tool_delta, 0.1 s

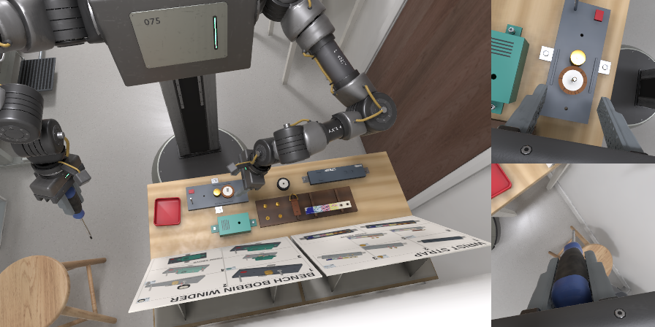R -381 760 250, 1 94 -35, -22 -33 -92, 29. L 19 921 380, -42 91 -8, -18 0 98, 62. Base. Camera 1002, 5 90 44, 100 -5 0

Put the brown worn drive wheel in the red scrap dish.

R500500500500500500473 L501500518500500500500 B500500500
